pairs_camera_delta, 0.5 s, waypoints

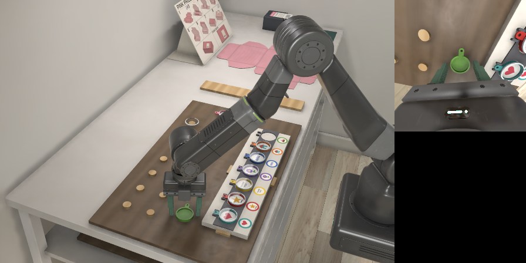R -34 218 1192, -2 83 56, 100 3 0, 62. Base. Camera 886, 2 -83 -56

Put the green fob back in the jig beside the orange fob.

position x=+0 y=+3 z=+3 grip=-18 | base forward=+0 left=+0 turn_left=+0.0
